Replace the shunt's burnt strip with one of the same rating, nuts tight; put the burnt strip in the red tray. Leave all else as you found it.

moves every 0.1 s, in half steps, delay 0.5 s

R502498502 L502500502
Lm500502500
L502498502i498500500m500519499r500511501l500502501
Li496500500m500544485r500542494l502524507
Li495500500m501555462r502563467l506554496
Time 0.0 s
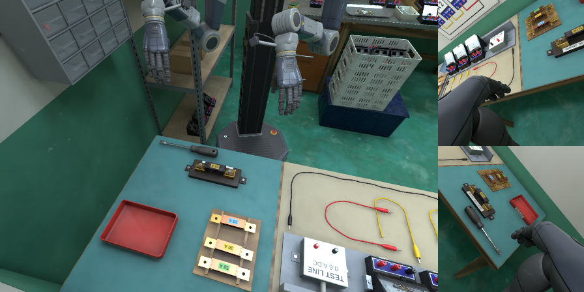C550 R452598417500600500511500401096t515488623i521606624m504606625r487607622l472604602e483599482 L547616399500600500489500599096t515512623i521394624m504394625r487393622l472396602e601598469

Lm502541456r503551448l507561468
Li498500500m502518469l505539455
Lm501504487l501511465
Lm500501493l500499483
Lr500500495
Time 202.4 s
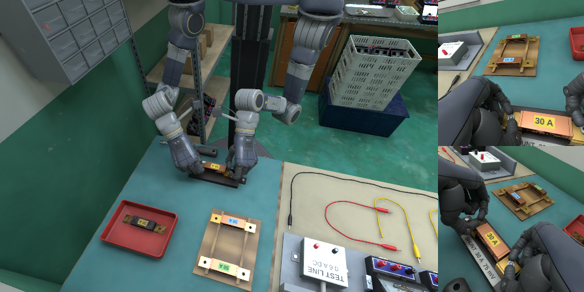C550 R482647351536593510527500404000t517534606i519555608m506543574r491540566l479539560e441638437 L505647345464593490472499596000t517466606i519444608m506457574r490460566l479461559e565645418

R504500504500586502500m500500497r500500497l500500498 L498498500498586502500t500493497i501508496m500500497l500499498
R502498502498548500500 L500498502498548502500t500492497m500500497r500499498l500499498
Rm500500497r500501497l500501498 Lt500492496m500500497r500499498l500499498
Lm500499498l500499498
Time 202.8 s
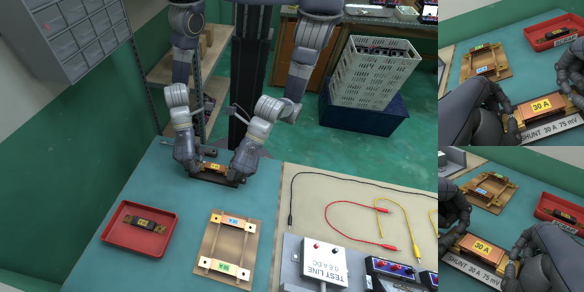C550 R481647352536593490471501404000t518535606i519556608m506543571r490540563l479540557e454643445 L505647345465593512529499596000t518465606i519444608m506457570r490460562l479461556e566645417

Rm500500497r500501498l500501498 Lm500499498r499499498
R502500502502496500500t501505498i501495497m500500499l500500499 L502500502500496500500t500495498i501505497m500499500r500499499
R502500502500488500500t500501500i500499500m500500501r500500501l500500501 L502500504500486500500t500499500i500501500m500501501r500500501l500500501
R502500502500468500500t500499500i500501500m500500502r500499501 L504500504500468500500t500501500i500499500l500501501
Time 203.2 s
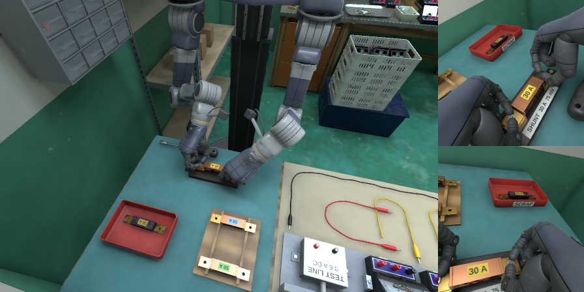C550 R481647351524593471423500437000t517535606i518556608m506543567r490540559l479540554e455643439 L505647345477593529577500563000t518465607i519445608m506457566r490460559l479460553e563642404

R500500500502436500500t500497501i500503500 L504502504500436498500t501503501i500497500
R500500498500414500500t500496500i500503500 L504502504500412498500t500505501i499496500
R500498498498406500500 L502498506500404500500t500503500
R500498498498404500500t500500499i499503500m500500502r500500502l500500501e443482478 L502498506500404500500t500500499
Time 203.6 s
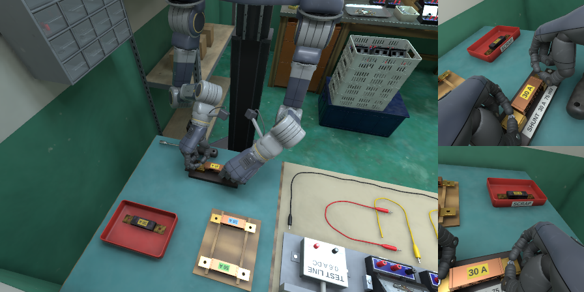C550 R481647351524593471423501436000t517535606i518556608m506543564r490541557l478541552e455643439 L505646345476593529577500563000t518465607i519444608m506456563r490459557l478459552e563642404

R500500496498404500500t500501500m500500505r500500503l501499504 L500498504498404500500i500498499m500500502r500500501l501500501
R498498496498420500500m500500506r500499504l500499503 L500498502498420500500i500499499m500500505r500500502l500500503
R500496500500456498500m500500502r500500502l500500503 L500498500498456500500m500500506
R502498502m500500502r500500502l500500502 Lm500500506r500500502l500500503
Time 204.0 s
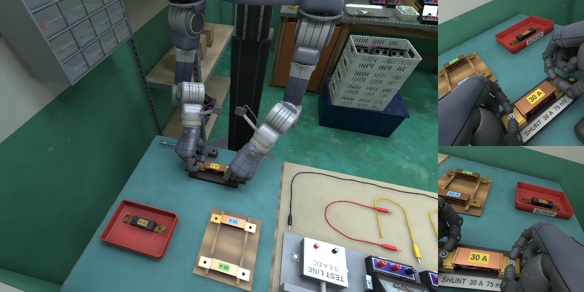C550 R482647352534593485457501410003t517533606i518559608m506543566r490540558l478541553e455644445 L505647345467593517543499590003t518467607i518441609m506457565r490459559l478460553e566644415

Rm500500502r500500502 Lm500500502r500500502
Rr500500502 Lm500500502l500500502
Ri500499499m500500502r500500502l500500501 Lm500499502r500500502
Rt500501500i500497499m500501502r500501502l501499502 Lt499499500i500502500m500499503r500500504l501501503
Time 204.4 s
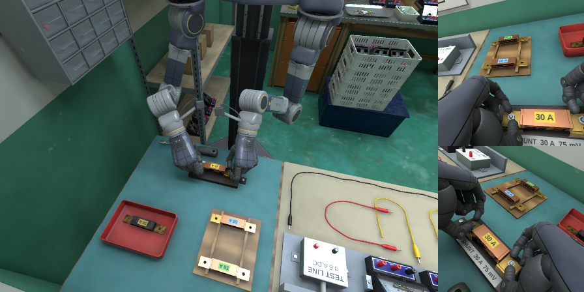C550 R481647352536593509524500403005t517533606i518562608m506543570r490540561l478540556e442639438 L505647345464593491476500597004t518468606i518439608m506457567r490459559l478460554e565645418

Rt501504500i501494499 Lt500495500i501505500
R502500502498502502500i501495500 L502498504500502502500
Rt500503500i500495500 L502498504500504502500i501505500
R502500502500502500500t500498500i500495500 Lt500503500i501505500
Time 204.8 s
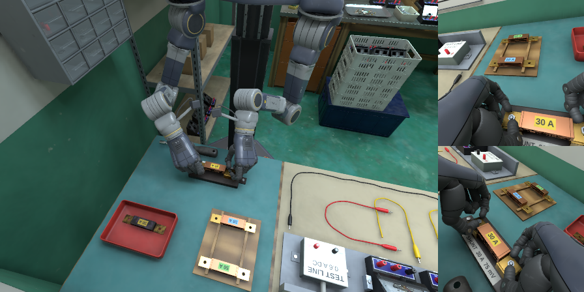C550 R482646352536593511529500404005t517533606i518562608m506543572r490539564l478540558e440638436 L505647345465593489470500596004t518467606i518439608m506457572r490459562l478460557e565645418

R502500502500502500500t500498500i500499500 L502500500500502500500t500502499i500502499
R502500502500504500500t501502498i501497497m500500499r500500499l500500499 L500500500500504500500t500498498i500504497m500500497r500500498l500500498
R502500504500532500500t501506497i501495496m500500497r500500497l500500497 L500500502500532500500t501493496i501506495r500500497l500500497
R500500506500570500500t500507497i501494496 L500500502500570500500m500500497l501500497
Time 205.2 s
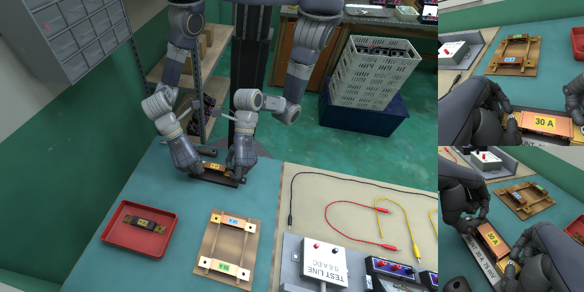C550 R481647352536593511529500404001t518535606i519557608m506544574r490540566l479539560e441638437 L505647345464593489471500596000t518464606i519442608m506456574r491459566l479461560e565645418

R502500506500590502500t500507497i501493497m500500497r500500497l501500497 L500500500500592500500t500492497i501508496m500500497r499500497l501500497
R502500506502598502500m500500497r500500497l501501497 L498498500500598500500t500493497i501508496m500500497r499500497
R502500506500600500500t501507497m500500497 L498500500500598500500m500500497l500500498
R502502506500598500500m500500497r499500497l500500498e505498470 L498500500500598500500m500500497r500500497l500500498
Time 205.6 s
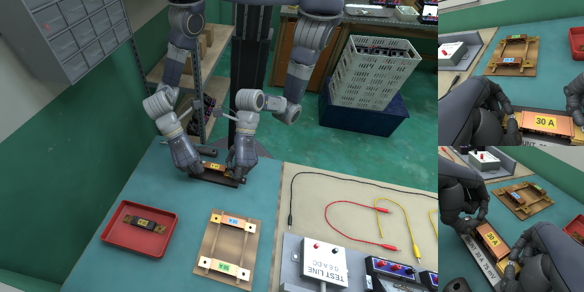C550 R482647352536593510527500404001t518534606i519556608m506544574r490540566l479539560e441638437 L505647345464593490473500596000t518466606i519444608m506456574r491459565l479461559e565645418

R502500506500570500500m500500497r499500497l500500498 L498498500498570502500
R502500504500530500500 L500498502498530502500m500500497r500499497l500499498
Ri502492496m500500497r500501498l500501498
R502500502500500500500 Lm500500497r500499498l500499498
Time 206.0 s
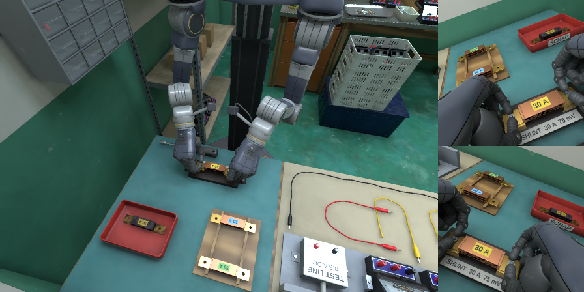C550 R481647351534593488466500406000t517535606i519556608m506544570r491540562l479539556e454644445 L505647345466593514535499594000t518464606i518444608m506456570r490460561l479461556e566645416

R502500502500498500500t501506497i501493496m500500498r500501499 L502498502500498500500
R502500502500478500500t500503499i500497498m500501500 L502498504500478500500t500497498i501503498m500500499l500500499
R502500502500450500500t500499500i500501500m500500502r500499501l500499501 L504500504500450500500t500501500i500499500m500500502r500500501l500500501
R502500502500426500500t500498500i500502500m500500502 L504500506500426500500t501502500i500498500m500500502
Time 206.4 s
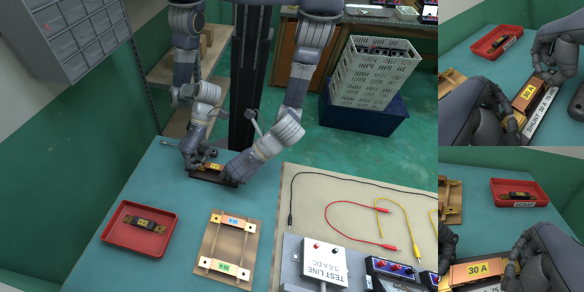C550 R481647351524593472424500434000t517535606i519556608m506544567r490540558l479540553e455643440 L505647345476593528576500565000t518465606i519444608m506456566r490460559l479460553e564642405

R502500498500408500500t499496501i499503500e476496511 L504500506500408498500t500504501i499497500
R502500496498400500500t499497500 L504500506500400500500t500502501
R498500496498398500500t500499500 L502500504500398500500t500501500
R498496496498408500500i500501500 L500498502500408500500i500499500
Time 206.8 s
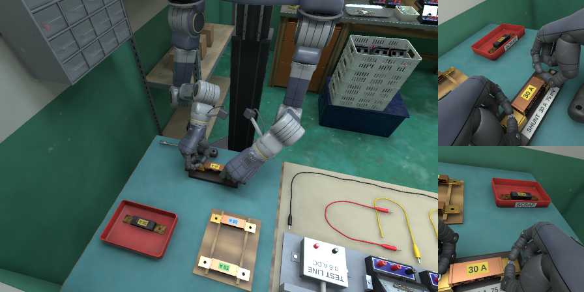C550 R481647351526593474429500430000t518535606i519556608m506544564r490541557l479541552e455643441 L505647345474593527571500570000t518465606i519444608m506456564r490459557l478459552e564643407

R498494498498446498500i500502500m500499504r500500503l500500503 L500496500498446500500i500499500
R500496500498482498500m500499505r500500504 L500498502498482500500i500498500m500500504r500500503l501502503
Rm500500506r500499503l501500504 Lm500501505
Rr500500502l501499503 Lr500500503
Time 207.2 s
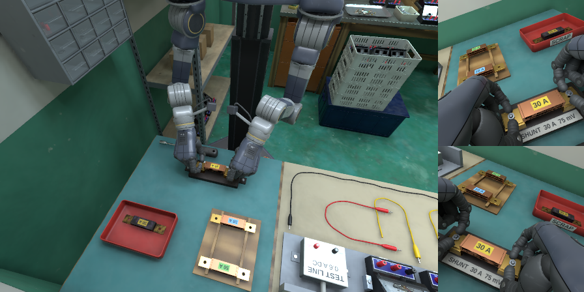C550 R482647352536593496486501401005t517532606i518559608m506544566r490540558l478540553e450642444 L505647346463593506514499599004t518467607i518441608m506456565r490459558l478459553e567645419

Rr500500502l500500502 Lt499500500m500500502r500500502l500500501
Ri500499500m500500502r500501504l500500502 Lt499499500i500501499m500500504r500501504l500500503
Rt500505500i500495500 Lt499495501i500505500r500501505l500500504
L502500500t500496500
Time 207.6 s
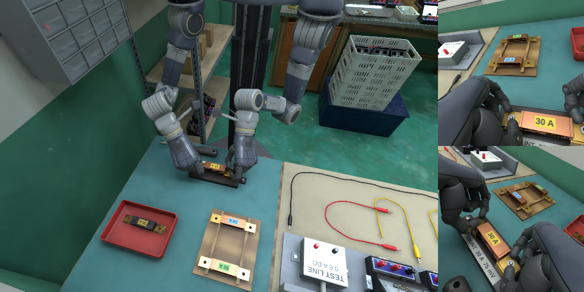C550 R482647352536593511529500404005t518533606i518561608m506543569r490540561l478540555e441638437 L505647345464593489471500596004t518467606i518439608m506456566r490459559l478460553e565645418

R502500502500502500500i501495500 L502500500500502500500t500497500i500505500m500499501
Rt500498500i501495500 Lt501503500i501505500
R500500500500502500500i500499500 L502500500500502500500i500501499
R500500500502504500500t500501498i500497497m500500499r500500499 L502500500500504500500t501499498i501503498r500500499l500500499
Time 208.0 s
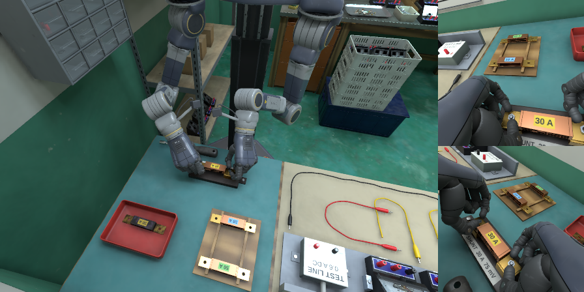C550 R482647352536593511529500404005t518533606i518561608m506544573r490540564l478539558e441638437 L505646345464593489471500596004t517467606i518438608m506457571r490459562l479461556e565645418

R500500504502528500500t501505497i501495496m500500497r500500497l500500497 L500500502500528500500t500497498i500503498m500500497r500500497l501499498
R502500506500566502500t501507497i502493496l501500497 L500500500502566500500t500496498l501500497
R502500508500590502500i501493496m500500497r500500497 L500500500500590500500t500496498i501504498m500500497r500500497l501500497
R504500506500598500500t501507497i501492496m500500497r500500497l501501498e557520530 L500500500500598500500t500495498i501505498m500500497r500500497
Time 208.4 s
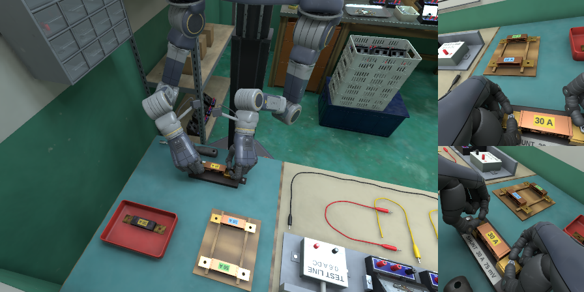C550 R482647352536593510528500404000t517535607i519557609m507543574r490540566l479539559e441638437 L505646345464593489472500596000t517465607i518443609m507457574r490460566l478461560e565645418

R504500506500598500500m500500497l501501498 L498500500500600500500t500494498i501506497m500500497r500500497l500499498
R504500506500598500500m500500497r500500497l500500498 L498500500500600502500i501507497m500500497r500500497l500499498
R504500504500574500500m500500497r500500497l500500498 L500498500498572502500t500493497i501508496m500500497l500499498
R504500502498532500500m500500497l500500498 L500498502498532502500m500500497r500499498l500499498
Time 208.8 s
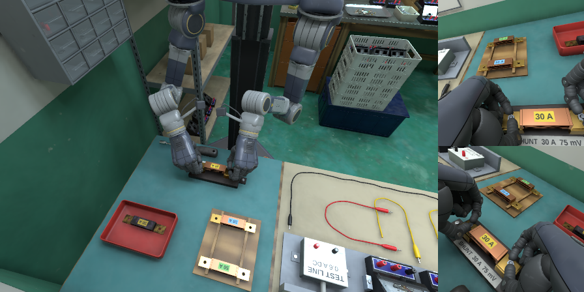C550 R481647352537593502504501400000t518535606i519556608m507543572r490540564l479539557e447641441 L505647345463593500496499600000t518466606i519444607m507456572r490460564l479461558e566645419

R502500502500508500500t501507497m500500497r500501497l500501498 Lt501492496i502509495m500500497r500499498l500499498
Lt501493497i502508496m500500497l500499498
Rm500501498l500501499 Lt500494497i501507496m500499498r499499498
Rm500501498r499501499l500501499 Lt500493496i501508495m500499498l500499499
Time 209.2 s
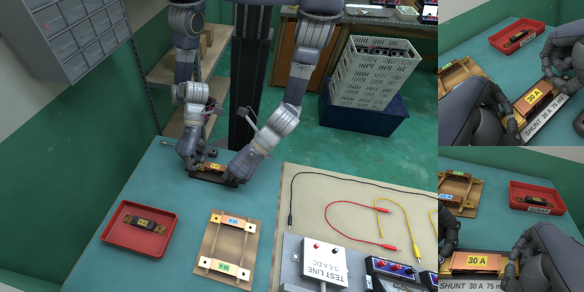C550 R481647352528593477435501424000t518535606i519556608m507544568r490540561l479540555e455643443 L505647345472593525566499576000t518465606i519444608m507456568r490460561l479460555e564643408

R502500502500490500500t500505498i501495497m500500499 L502500504500492498500t500495498i500505497
R502500502500464500500t500501499i500499499m500499501r500500501l500499500 L504500504500466498500t501499499i501502499m500501501r501500501l500500501
R502500500500438500500t500499500i500501500r501499501l500499501 L504502504500436500500t501501500i501499500r501501501l500501501
R502500500500416500500t500497500i500502500e485500521 L506502506500414500500t501503501i501498500
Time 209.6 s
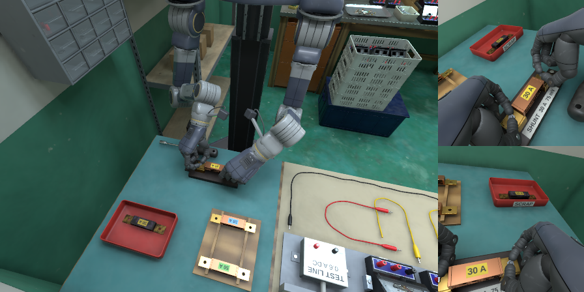C550 R481647352525593472424500435000t518535606i519556608m507544565r491541557l479541552e455643440 L505647345475593528576500565000t518465607i519445608m507456564r491459558l479459552e564642405

R502500498498404500500t500496501i500503500 L504500506500404500500t500505501i500496500
R500500496498400500500t500498500 L502500504500398500500t500503500
R500498496498398500500 L502500504500398500500t500500499
R498496498498426500500t500501500i500502500m500500503r500500502l501500502 L502496502498424500500i500498500m500500502r500500501l501500501
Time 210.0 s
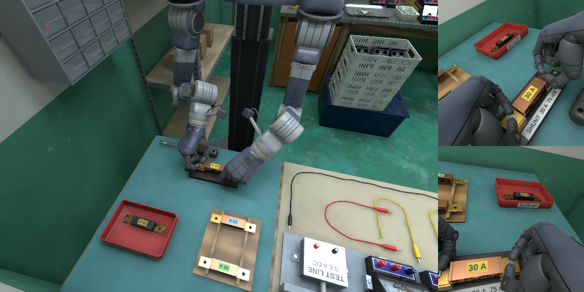C550 R481647352528593476433501426000t518535606i519556608m507544563r490541557l478541551e456644443 L505647345473593526568499574000t517465607i519444608m507455563r490459557l478458552e564643408

R498496500498468500500m500500505l500500503 L500496502498466500500i499498500m500500505r499500503l500500502
R502498502500492500500m500500506r499501504 Lm500500506l501502503
Rm500500506r499500504l500500503 L502498502m500500506l501502503
Rr499499504 Lr500500502l501501503
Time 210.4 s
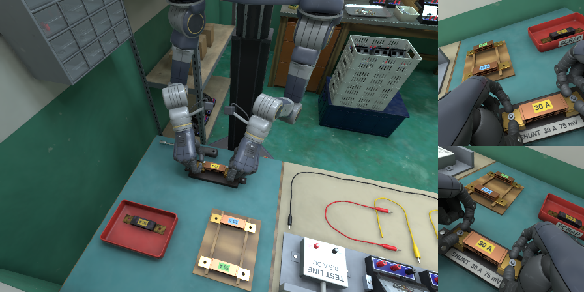C550 R482647352537593499496501400005t518532606i518559608m507543564r491540558l478541552e448642442 L505647345463593503504499600005t518469607i519441608m507456564r491459558l478459552e567645419

Ri500499500m499500503r500499505l501498504 Li500502499m499500504r500500505l500500504
Rt500505500i500495500r500500503 Lt499495500i500506499
R502500502500502500500 L502500500500502500500
Ri500495500l500500501 Lt500496500i501505500
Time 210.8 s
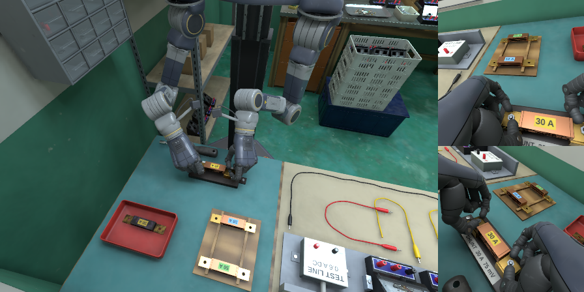C550 R481647352535593511530500404004t518533606i518561608m507543569r491541560l478541555e440638437 L505647345464593489470499596005t518467606i518439608m507456569r490460560l478460554e565645418

R502498502500502500500t500497500i501495500 L502498500500502500500t500502500i500505500
R502500500500504500500t500499499i500498498 Li500501499
Rt501502498i501495497m500501498r500500498l500501498 L502500502500502500500t500498498i500503498m500500499r500500499l500500499
R502500504500526500500t501506496i501494495m501500497r500500497l501500497 L500500502498528500500m500500497r500500497l501500497
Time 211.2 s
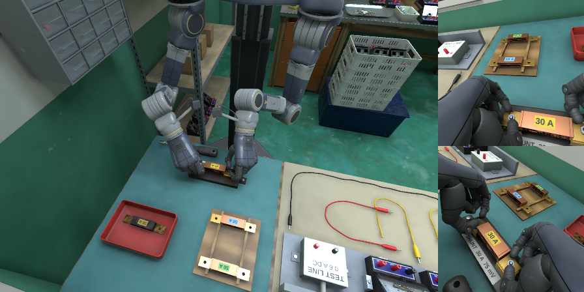C550 R481647352535593511529500404003t518534606i518560608m506543574r490540566l479539559e440638437 L505647345464593490471499596003t518467606i518440608m506457574r490460565l479461559e565645418

R502500506500566500500t501507497l501500497e547524540 L500500500500568500500i501503498
R502500506500590500500t501508497i502492496m500500497r500500497l501501497 L500500500500590500500t501495498i501505498m500500497r500500497
R502498506500598500500m500500497r500500497l501500498 L500500500500596500500m500500497r500500497l500500498
R504500506500600500500i501492496m500500497l500500498 L498500500500600502500t501494498i501507497m500500497l500500498
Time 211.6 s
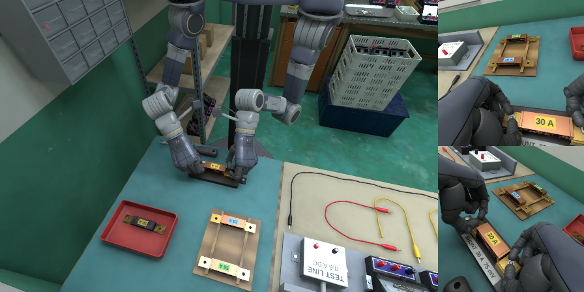C550 R482647352536593510527500404000t517534606i519556609m506543574r490540566l479539560e441638437 L505647345464593490472499596000t517466607i519445608m506457574r490460566l479461559e565645418

R504500506500598500500m500500497r500500497l500500498 L498500500500600502500t500494497i501508496m500500497r500500497l500500498
R504500504500572500500m500500497l500500498 L498498500498574502500t501493497m500500497l501499498
R502500504500534500500 L500498502498532500500t501492496i502509495m500500497r500499497l501499498
Rm500500497r500501498l500501498
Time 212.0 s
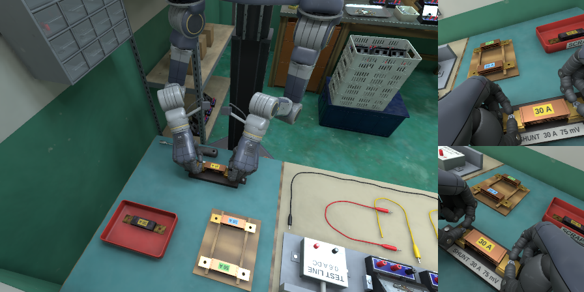C550 R481647352537593495486500401000t518535605i519556608m507543570r490540563l479539556e450642444 L505647345464593506515499599000t518465606i519444608m506457571r490460563l479461557e567645418

L502498502500500500500m500499497r500499498l500499498
hold
Rt501506497m500501499r500501499 Li501508495
R502500502500482500500t500503498i501496498 L502500504500482500500t500496498i500504498m500500501
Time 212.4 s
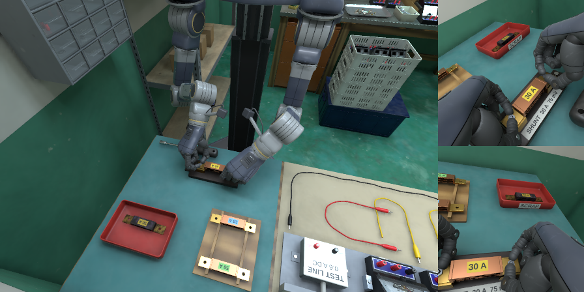C550 R481647351526593473427500431000t517536606i518556608m507543566r490540559l479540554e455643441 L505647345475593528574500568000t518465606i519445608m506457567r490460560l479460554e564642406

R502500502500454500500t500499500i500501500m500500501r500500501 L504500504500454500500t500501500i500499500r500500501l500500501
R502500500500428500500t500498500i500502500m500499501r500499501e495504532 L504500506500428500500t500502500i500498500m500501501
R502500498500408502500t500496501i500503500 L504500506500410498500t500504501i500497500
R500498498498400500500t500497500 L504500506500400498500t500503500i500497500
